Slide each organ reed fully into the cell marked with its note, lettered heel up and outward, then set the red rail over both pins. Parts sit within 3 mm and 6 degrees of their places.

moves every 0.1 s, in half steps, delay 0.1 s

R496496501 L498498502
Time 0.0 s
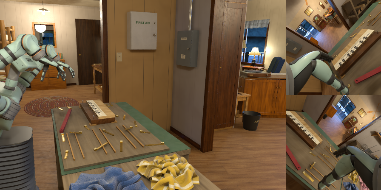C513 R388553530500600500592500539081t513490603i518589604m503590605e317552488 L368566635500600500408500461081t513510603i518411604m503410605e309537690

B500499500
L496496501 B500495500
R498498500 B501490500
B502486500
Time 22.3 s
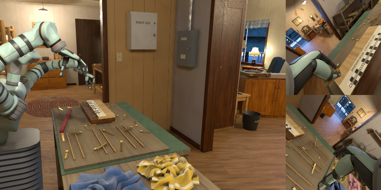C513 R425542495500600500591500541081t513490603i518589604m503590605e355538448 L402589662502599485400501494003t513473605i514453606m505462553e307557687

L452502456498568502500
L452512454496568501500
L452524454498568502500
L452544456498568502500
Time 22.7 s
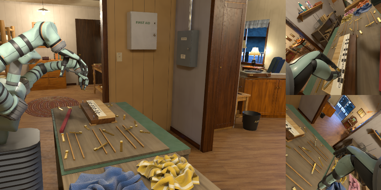C513 R425542495500600500591500541081t513490603i518589604m503590605e355538448 L390591651492599486413500549003t513473605i514453606m505462553e304560688

L452560454498568502500e516522504
L454570457498564502500e520520503
L457572461500556502500e524524504
L464568470500540502500
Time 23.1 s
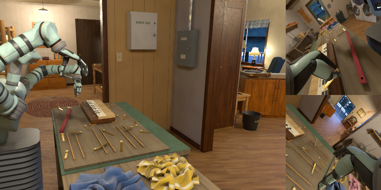C513 R425542495500600500591500541081t513490603i518589604m503590605e355538448 L380605642486598490445500584003t513473605i514453606m505462553e307565689

L475558480498524502500
L483544489500512500500
L490530497500504500500
L496514499
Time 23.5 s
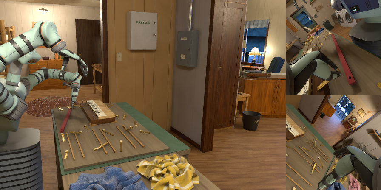C513 R425542495500600500591500541081t513490603i518589604m503590605e355538448 L376617639484598493460500592003t514473605i514453606m505462553e308569690

L498502498
hold
hold
hold
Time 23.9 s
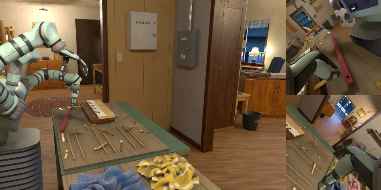C513 R425542495500600500591500541081t513490603i518589604m503590605e355538448 L376619639484598492460500591003t514473605i514453606m505462553e308569690

hold
hold
L500496500
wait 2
L504496501500496500500
L512496504500494500500
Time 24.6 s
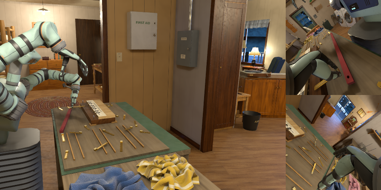C513 R425542495500600500591500541081t513490603i518589604m503590605e355538448 L376619639483598492459500591003t514473605i514453606m505462553e309569690

L517496507500494500500
L519496507
L519496507500498498500
L517496507
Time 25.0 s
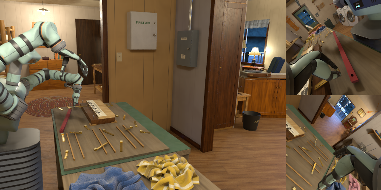C513 R425542495500600500591500541081t513490603i518589604m503590605e355538448 L380618640483598492456500590003t514473605i514453606m505462553e311570690

L509498505
hold
hold
L498496500
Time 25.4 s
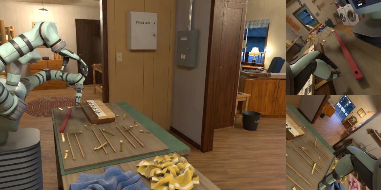C513 R425542495500600500591500541081t513490603i518589604m503590605e355538448 L382618641484598492456500590003t514473605i514453606m505462553e312571689

L500496500
L511498506
L523498512
L532498515
L538498516
